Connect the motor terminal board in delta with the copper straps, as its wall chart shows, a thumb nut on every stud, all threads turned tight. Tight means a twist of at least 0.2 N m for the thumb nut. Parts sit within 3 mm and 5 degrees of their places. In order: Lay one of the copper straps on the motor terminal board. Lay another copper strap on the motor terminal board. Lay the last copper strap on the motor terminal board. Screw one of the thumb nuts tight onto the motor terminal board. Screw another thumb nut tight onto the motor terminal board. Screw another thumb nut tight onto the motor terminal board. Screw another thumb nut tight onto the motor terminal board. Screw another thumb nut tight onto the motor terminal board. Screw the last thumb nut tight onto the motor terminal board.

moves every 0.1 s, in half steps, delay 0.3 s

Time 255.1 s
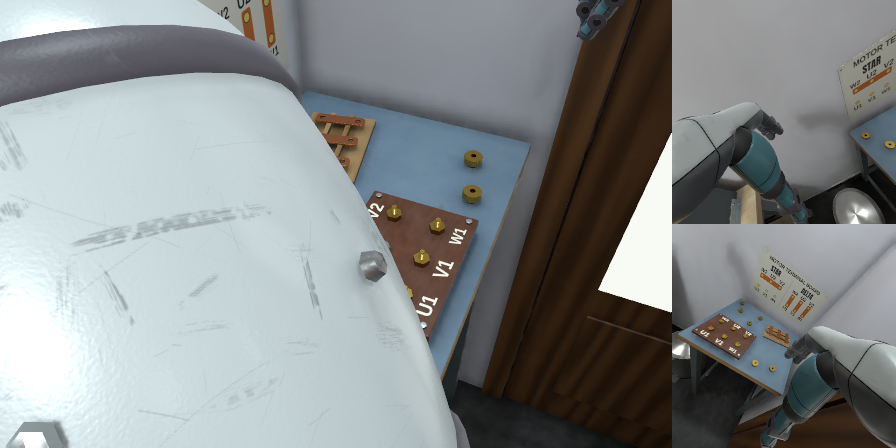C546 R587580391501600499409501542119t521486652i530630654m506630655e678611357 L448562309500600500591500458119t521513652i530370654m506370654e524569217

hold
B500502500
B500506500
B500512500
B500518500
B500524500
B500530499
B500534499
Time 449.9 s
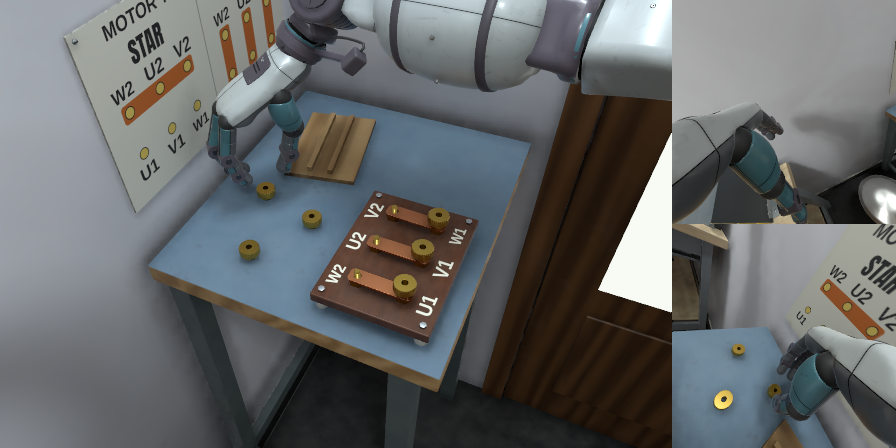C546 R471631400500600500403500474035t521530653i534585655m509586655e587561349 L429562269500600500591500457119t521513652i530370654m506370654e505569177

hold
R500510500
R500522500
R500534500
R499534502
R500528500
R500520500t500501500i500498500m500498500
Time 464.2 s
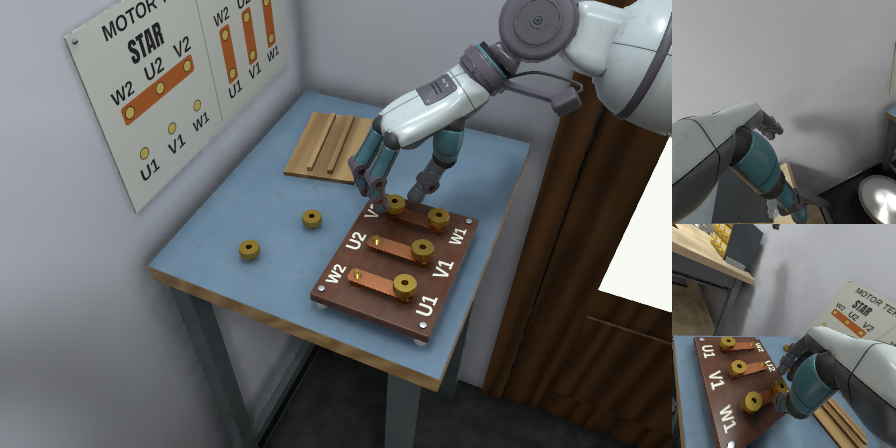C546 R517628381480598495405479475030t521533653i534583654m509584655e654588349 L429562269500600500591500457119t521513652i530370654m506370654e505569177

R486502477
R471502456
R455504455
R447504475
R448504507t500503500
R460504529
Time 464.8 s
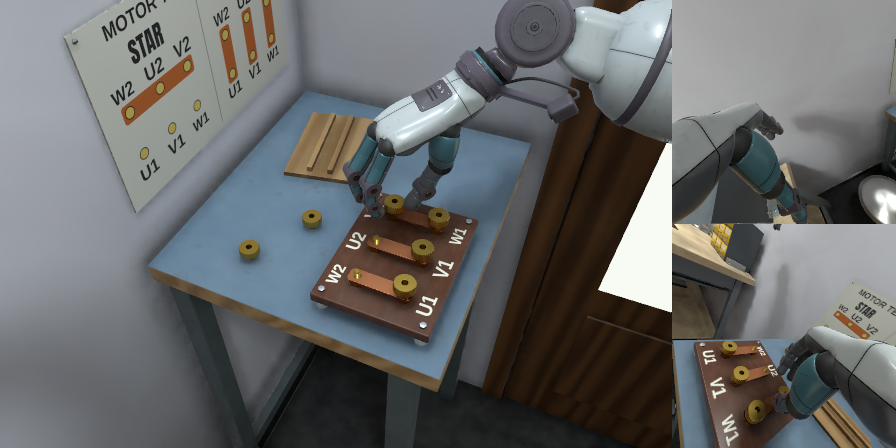C546 R514628376480598494405479475033t521530653i534583654m509584655e651590348 L429562269500600500590500457119t521513652i530370654m506370654e505569177

R485500542
R506500542t499499500
R531500534t499498500
R545500519t498495501
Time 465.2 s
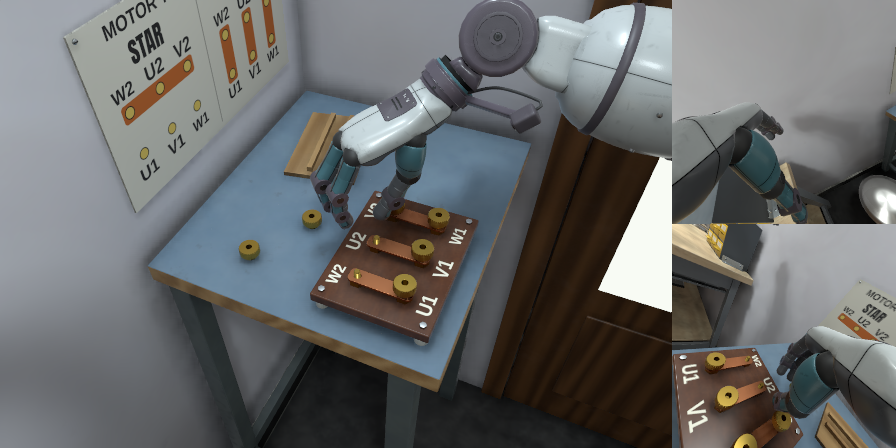C546 R504629378480598495405480475029t522534653i534583654m509584655e642589348 L429562269500600500591500458119t521513652i530370654m506370654e505569177

R549500498t499491501
R545502479t502487502
R529504459t506485503
R519508452t509487503
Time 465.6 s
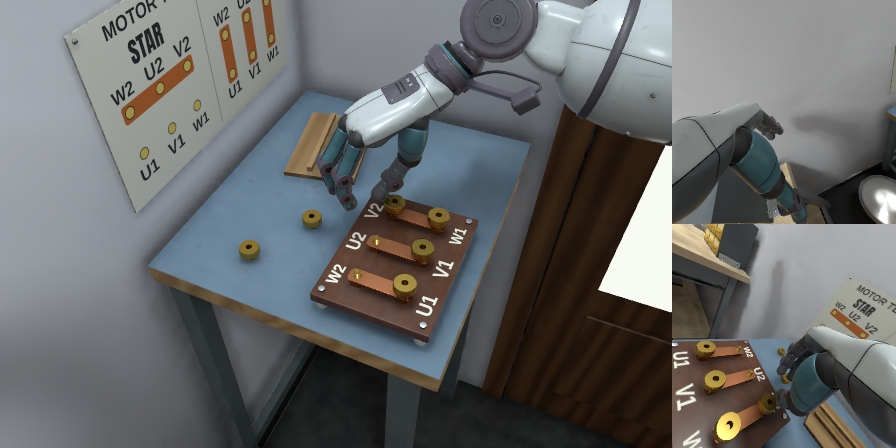C546 R509628383480598495405479475021t517542651i534583654m509584655e647587350 L429562269500600500591500458119t521513652i530370654m506370654e505569177

R525512468t511490503
R538512500t508494502
R526498545t501503500
R502500568t499503500
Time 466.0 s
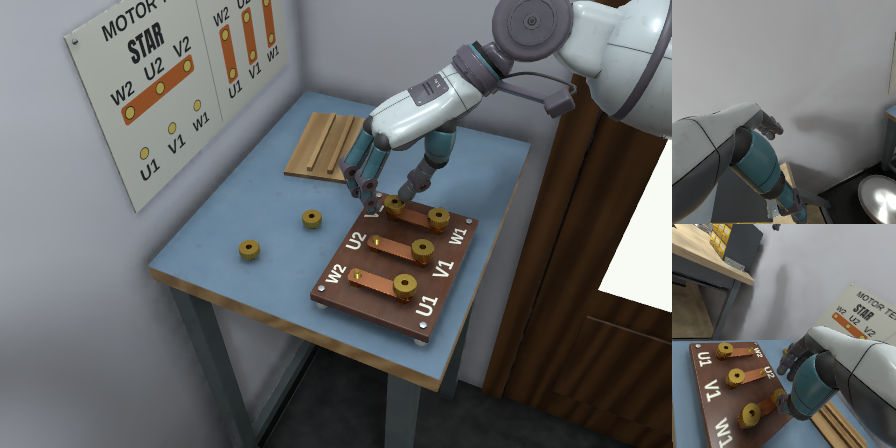C546 R516628377480598495405480475035t521528654i534583654m509584655e654589348 L429562269500600500590500457119t521513652i530370654m506370654e505569177

R474502548t498504499
R459504509t498503499
R472502477
R495496463
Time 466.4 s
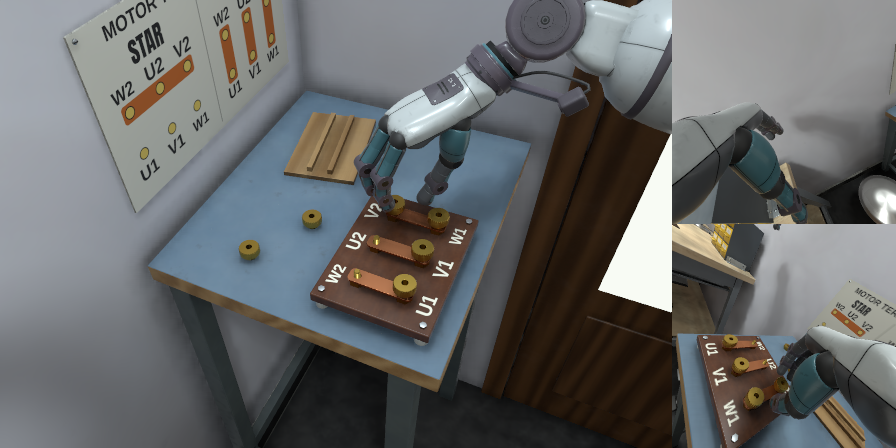C546 R518628386480598495405479475033t523530654i534583654m509584655e652586351 L429561269500600500591500457119t521513652i530370654m506370654e505569177

R507496455
R508498450t504504500
R522500469
R537500498t503507499
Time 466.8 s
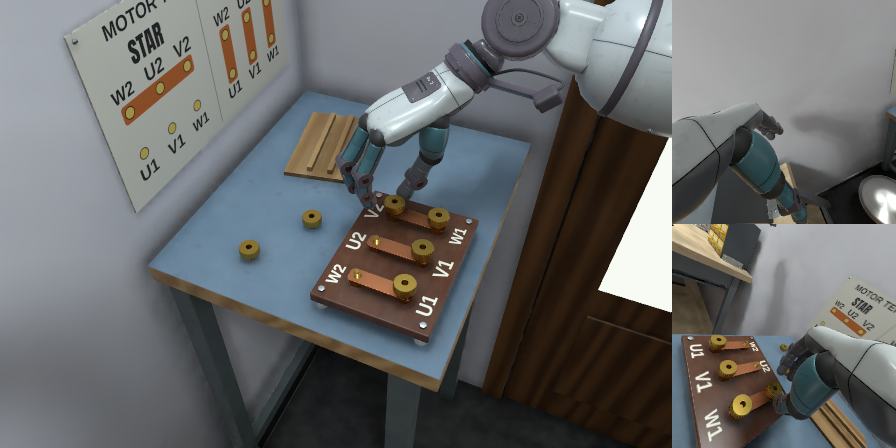C546 R515628381480598495405480475036t518527654i534583654m509584655e652588350 L429562269500600500590500457119t521513652i530370654m506370654e505569177

R526502541t500502500
R498502565t499500500
R471502553t499499500
R461506513
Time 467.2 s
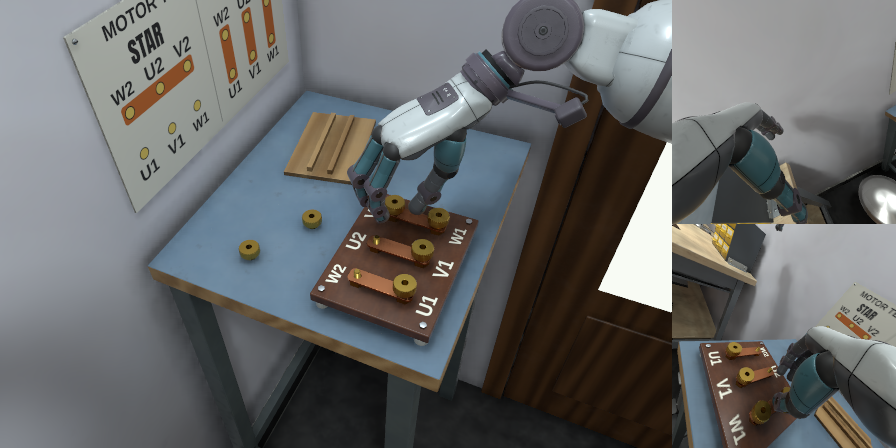C546 R519628378480598495405480475030t522533653i534583654m509584655e657588349 L429562269500600500591500458119t521513652i530370654m506370654e505569177

R474504478
R496496462
R507494455
R508496450t504503500e520516484
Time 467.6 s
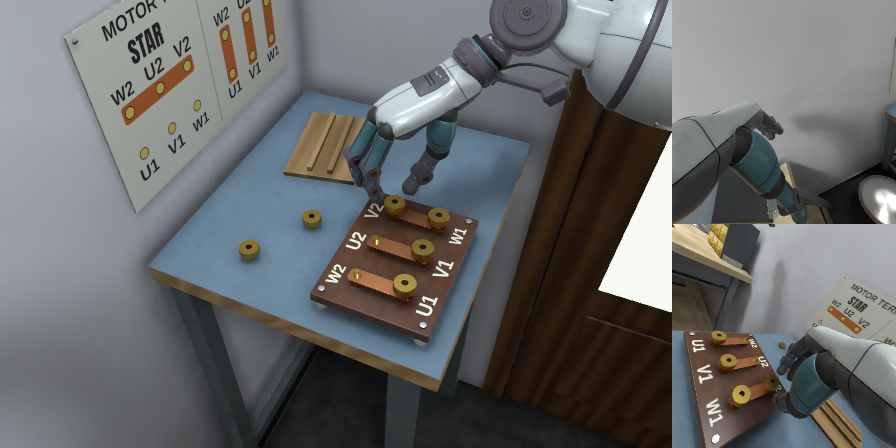C546 R514629385480598494405479475031t521533653i534583654m509584655e649587351 L429562269500600500591500457119t521513652i530370654m506370654e505569177

R522500469t505506500
R534502498t504506499
R525502542t501501500
R498500565t499499500
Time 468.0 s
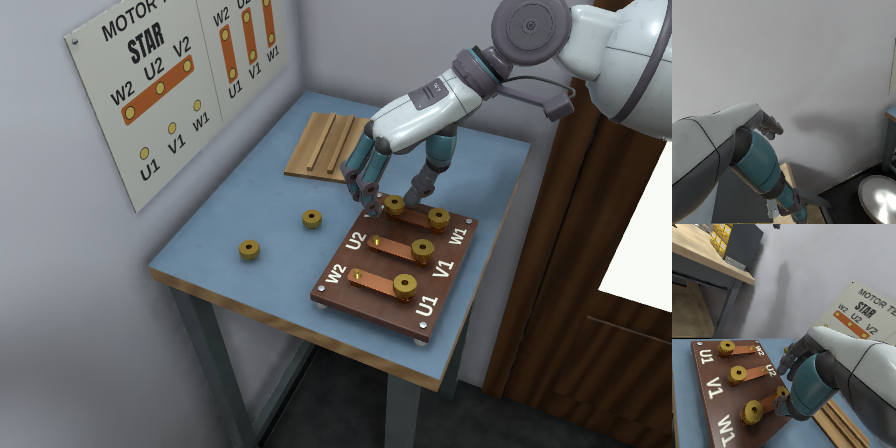C546 R515628377480598495405479475033t521530654i534583654m509584655e654589348 L429562269500600500590500457119t521513652i530370654m506370654e505569177

R472502551
R459506512
R474502478
R496496462
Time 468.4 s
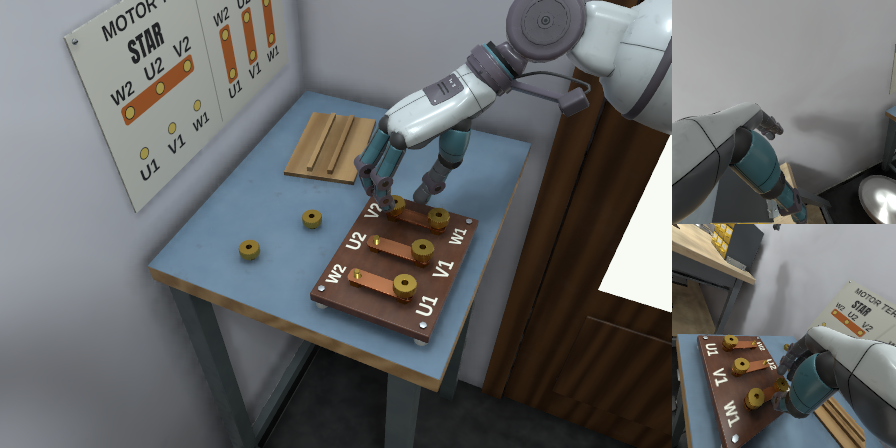C546 R518628385480598495405479475031t522533653i534583654m509584655e652587351 L429561269500600500591500457119t521513652i530370654m506370654e505569177

R507494455
R508498450t503504500
R522500469t505506499
R536502499t504507499
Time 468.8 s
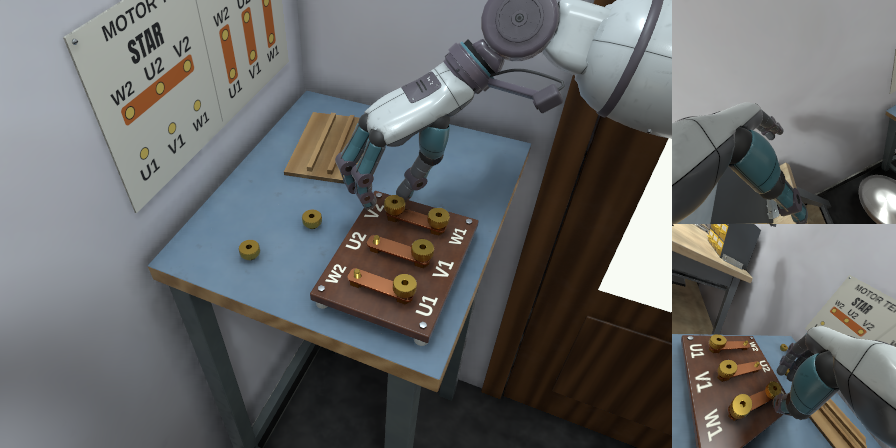C546 R514628382480598495405480475035t518528654i534583654m509584655e652588349 L429562269500600500590500457119t521513652i530370654m506370654e505569177

R525502542t501501500
R498502565t499499500
R470502550
R459504512
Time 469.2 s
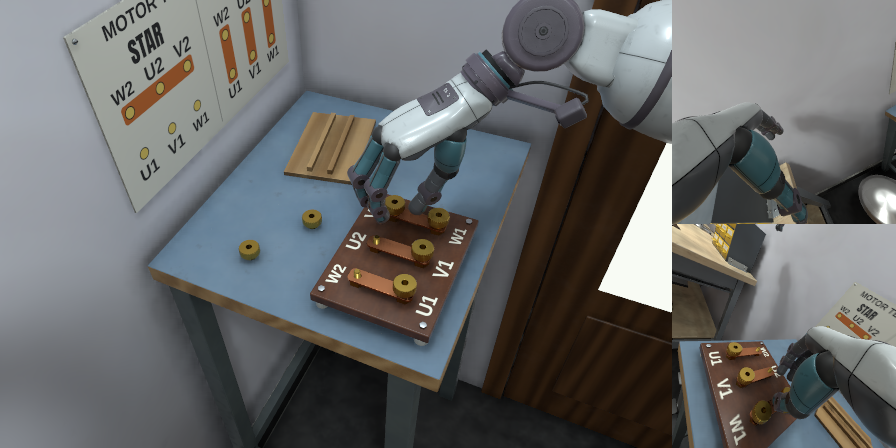C546 R519628378480598495405480475030t523533653i534583654m509584655e657588349 L429562269500600500591500458119t521513652i530370654m506370654e505569177

R474502478
R498496463
R507494455
R508496450t503503500
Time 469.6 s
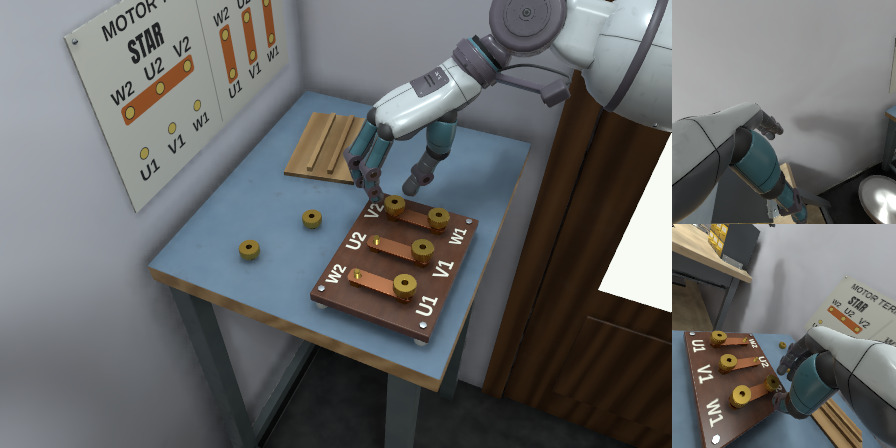C546 R514629385480598494405479475031t522532653i534583654m509584655e649587350 L429562269500600500591500457119t521513652i530370654m506370654e505569177

R522500469t504506500
R536502499t503506500
R525502542t501502500
R497502567t500499500
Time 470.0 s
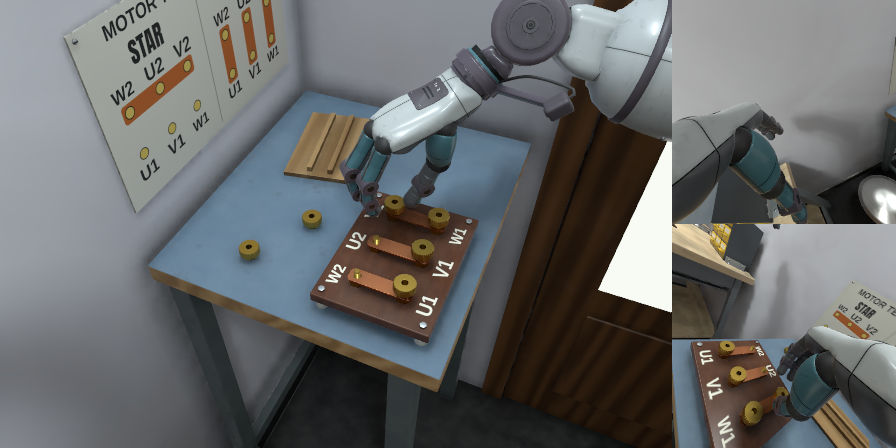C546 R515628377480598495405480475033t521530653i534583654m509584655e654589349 L429562269500600500590500457119t521513652i530370654m506370654e505569177

R472502551t499499500
R459504512
R475502477
R496496462
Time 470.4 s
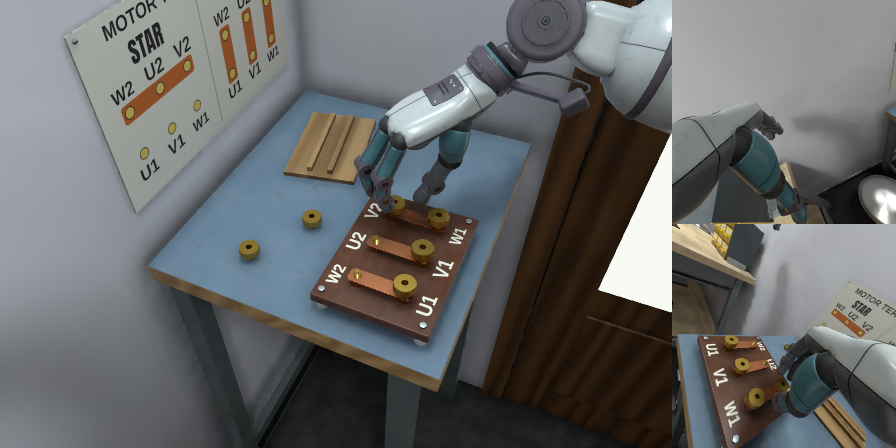C546 R518628385480598495405479475031t522533653i534583654m509584655e652586351 L429562269500600500591500458119t521513652i530370654m506370654e505569177

R507494455
R504496453t504503500
R511500471t505506499
R519502500499498497500t504507499
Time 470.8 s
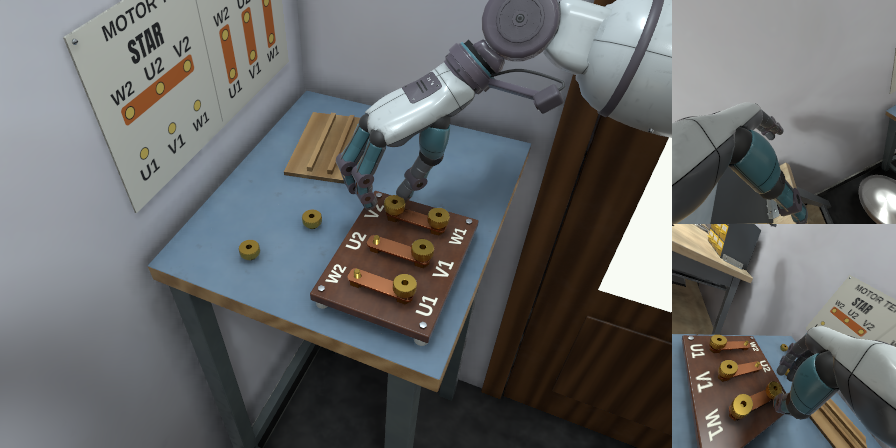C546 R515628381480598495405480475036t517528654i534583654m509584655e652588350 L429562269500600500590500457119t521513652i530370654m506370654e505569177

R514504523502492489500t501502500
R499506528506486480500t499499500
R493510519508480472500
R496512507510472473500t499501500m500498500
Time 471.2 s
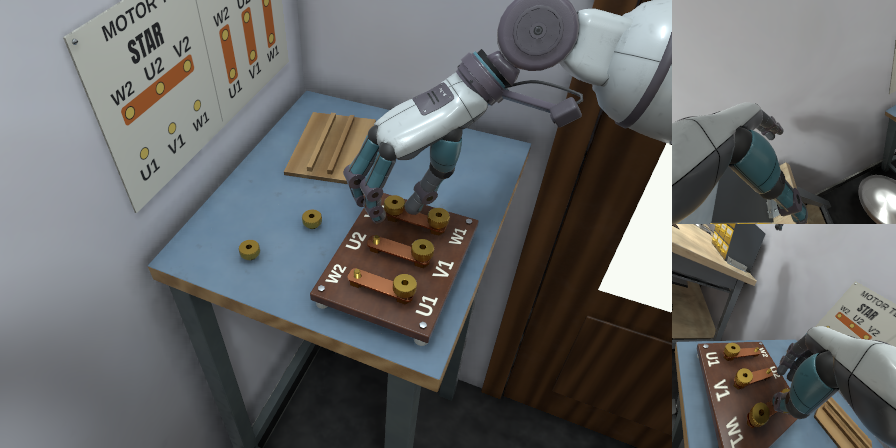C546 R517628378482598495405481474030t523534653i534583654m509584655e654587351 L429562269500600500591500458119t521513652i530370654m506370654e505569177

R498508499509448482500t500506500i500497501m500495500
R500502500504430493500t500509500i500493501m500492500
R499496502501446498500t500510500i500490500m500490500
R501500503498476499500t500499500i500494500m500500499
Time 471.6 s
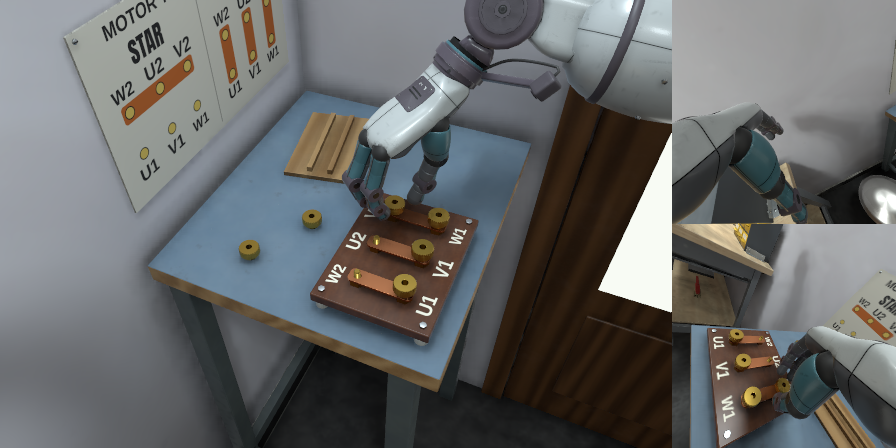C546 R517631381499600499410498457029t521533653i534583654m509583655e642580356 L429562269500600500591500458119t521513652i530370654m506370654e505569177

Rt499501499i500498499m500497498
Rt500514496i499494498m500492497
Rt502527491i498488496m499485495
R500498500t504535486i497483494m499481492
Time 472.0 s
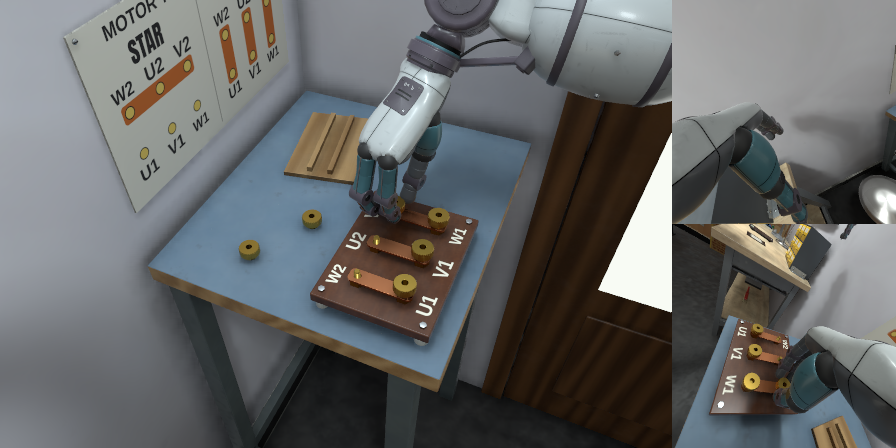C546 R517631381500600500427500432020t522538654i534576655m509579655e635577358 L429562269500600500591500457119t521513652i530370654m506370654e505569177

hold
R500498500500504500500t503526490i498488495m500484493
R500498500500526500500t502523492i498490496m500486494
R498498499500550500500
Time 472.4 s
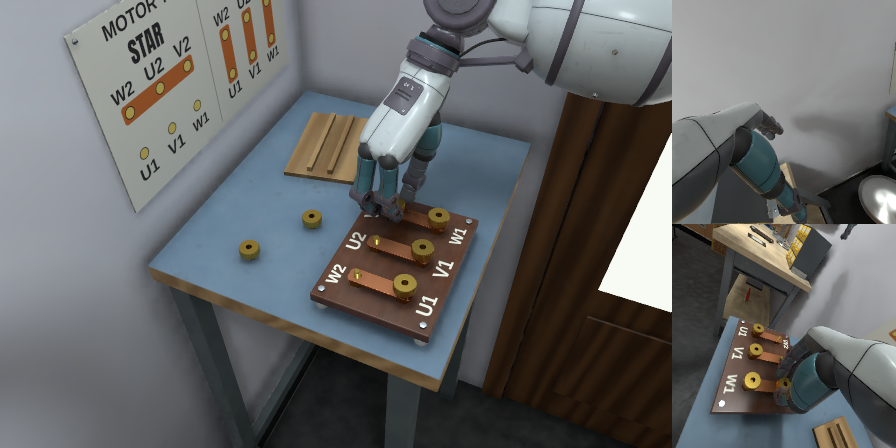C546 R517631381500600500427500432015t522541653i534574654m509578655e635577358 L429562269500600500591500457119t521513652i530370654m506370654e505569177

R498498499500566500500
R499498497502568501500t502527490i497488496m499484493e555526481
R499498497502568501500t502530488i497486495m499483492
R498498499501570503500t503533486i497485494m498481491
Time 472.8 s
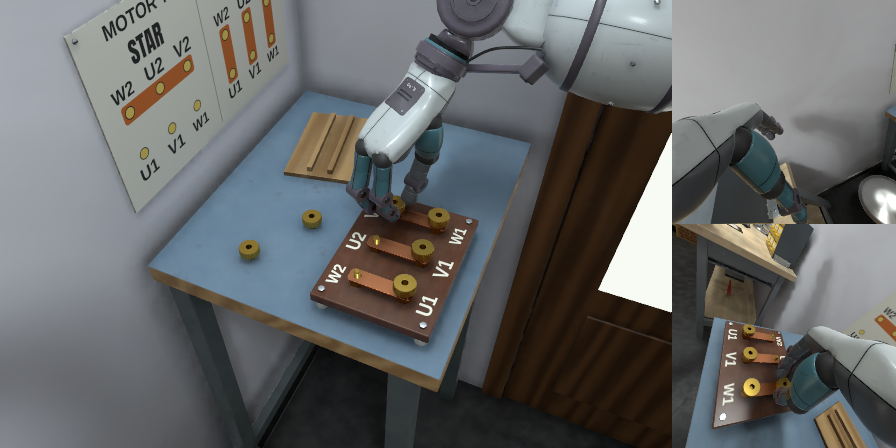C546 R517631381501600499410501456015t522541653i534575654m509578655e642580356 L429562269500600500590500457119t521513652i530370654m506370654e505569177

R498498499501570503500
R498498499502570501500m499482492
R498498499502568501500i497485495e502544456
R497498501502570501500t504530489i497487496m500483493
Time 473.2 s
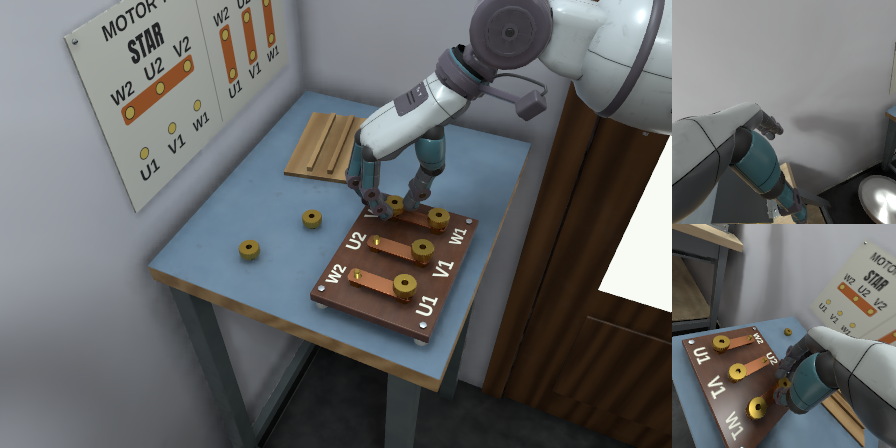C546 R517631381501600499400501503014t522541653i534574654m508578654e650586351 L429562269500600500590500457119t521513652i530370654m506370654e505569177

R497498501500570500500t505533487i497486495m499481492
R499498502501568498500
R499500502501554498500t509534486i497487495
R501498503503538499500t511534486m498480491
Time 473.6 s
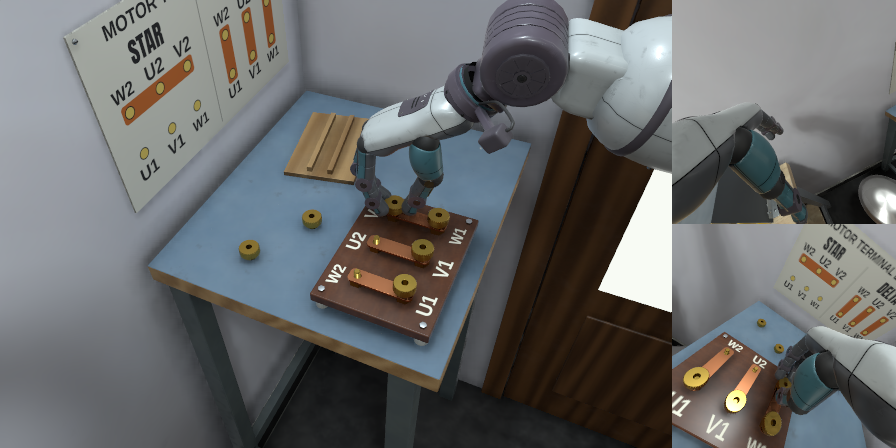C546 R517631380500600499413500549015t518540653i534573654m509579655e649595342 L429562269500600500591500458119t521513652i530370654m506370654e505569177

R501498503503528499500
R501500503501524498500t513534486m499479490
R501500503501524498500
R501500503501524498500
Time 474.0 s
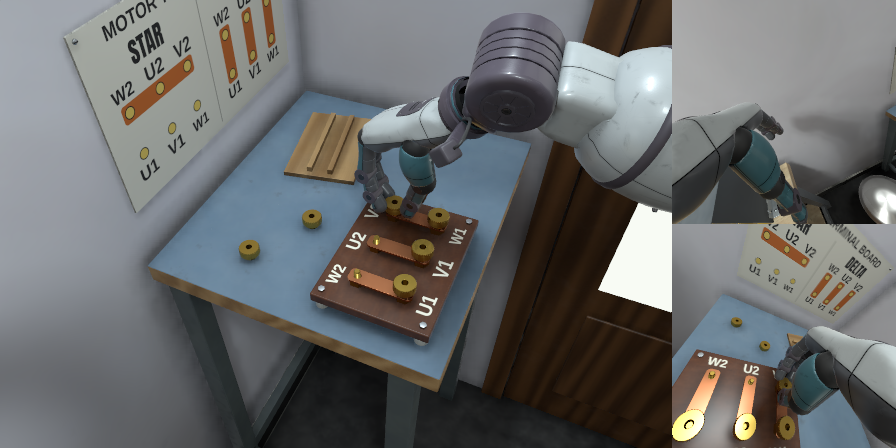C546 R516631380499600500431500573014t516541653i534572654m508578655e644600335 L429562269500600500591500457119t521513652i530370654m506370654e505569177

R501500503499524497500
R501500503499524497500
R502500501500498500500
R502500501
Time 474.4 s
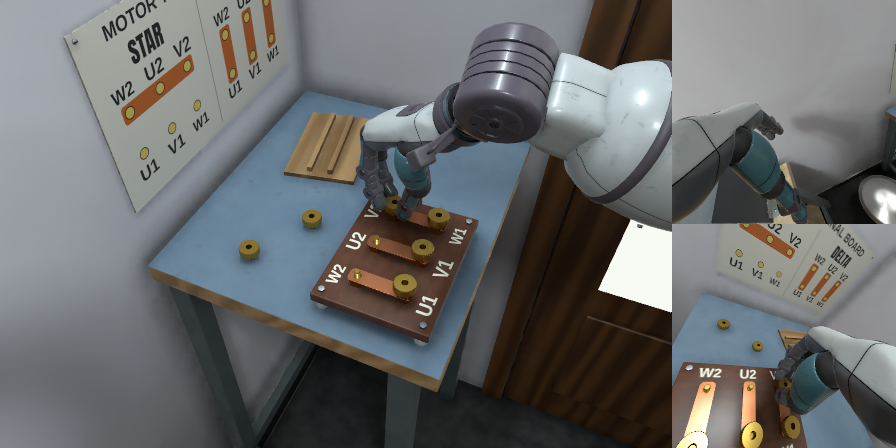C546 R516631380500600500444500583014t519541653i534572654m510579655e640603331 L429562269500600500591500457119t521513652i530370654m506370654e505569177

Rt511534486
hold
hold
R501500503501490498500
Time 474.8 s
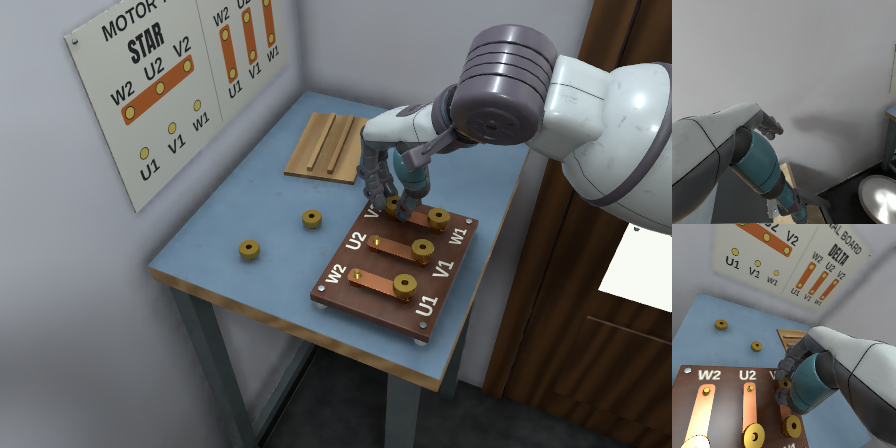C546 R516631380499600500443499582014t520541653i534572654m510579655e640603331 L429562269500600500591500457119t521513652i530370654m506370654e505569177

R502502504499482497500t508526491i498491497m498484493
R504502505499480497500t502509498i499497499m499494498
R502500504498484499500t499500500i499500500m501501500
R502502504500488500500t498500500i500501500
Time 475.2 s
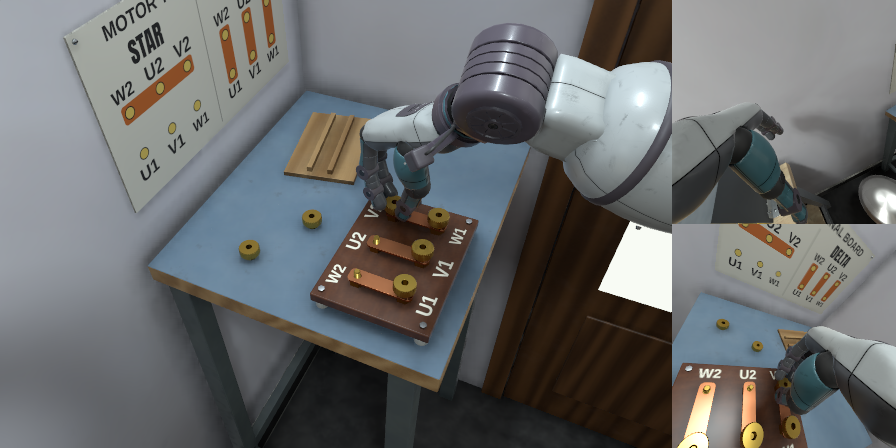C546 R516631380500600500438500579014t521541653i534572654m509579655e642602332 L429562269500600500591500457119t521513652i530370654m506370654e505569177

R501498503500492500500t498500499m501502500
R497484501498492499500t499501499i500500499
R489468502498488499500t499499499i500502499m500503500
R471462505500466500500t500495500i499508500m500506500
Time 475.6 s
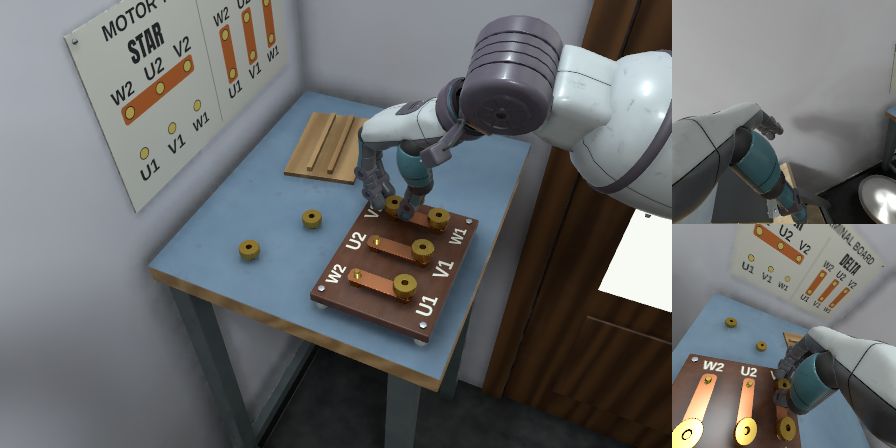C546 R516630381500600501432499573019t521537654i535574654m510580655e644600334 L429562269500600500591500457119t521513652i530370654m506370654e505569177

R452468505500446500500t500492500i500511501m499507499
R440480509498432499500t501494500m499504499
R431490511498430499500t501497500i500504500m500500499
R429500511497428501500
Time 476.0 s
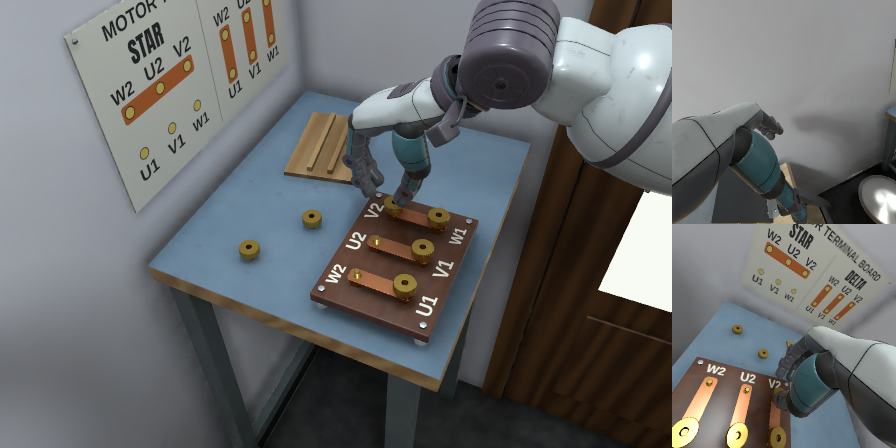C546 R511624382500600501418500557030t520533653i534581654m510586655e641595341 L429562269500600500591500457119t521513652i530370654m506370654e505569177

R430506510499428502500m500499500
R437518510499430502500
R445530508499436502500
R462536504497452501500
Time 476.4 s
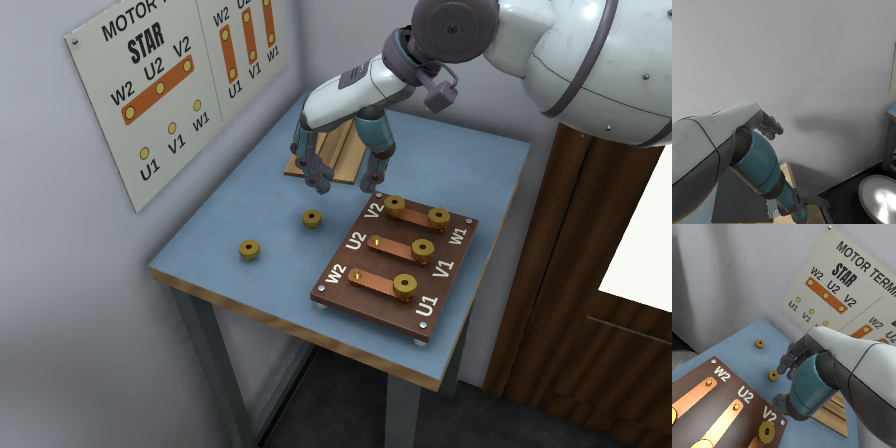C546 R497623384501600501401501511035t521530653i534585654m509586654e629585350 L429562269500600500591500458119t521513652i530370654m506370654e505569177

R479534503499470502500
R493520500499486502500
hold
hold
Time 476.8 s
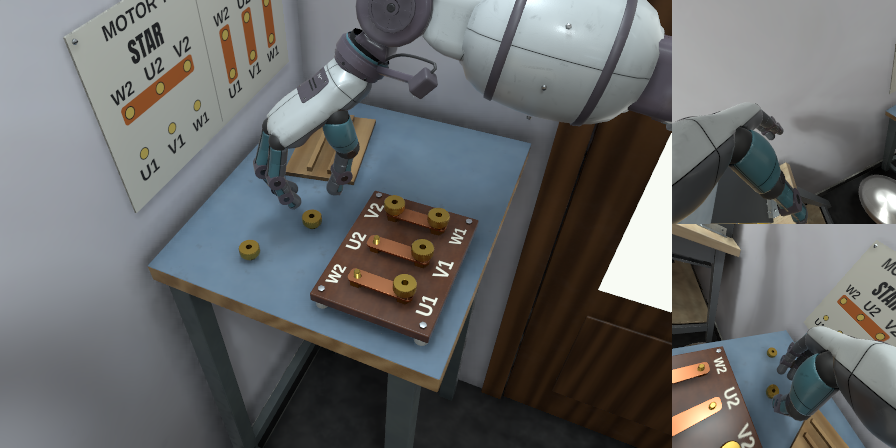C546 R489630385501600500403501476035t521530653i534585654m509586654e616579351 L429562269500600500591500457119t521513652i530370654m506370654e505569177

hold
R500502500
hold
hold
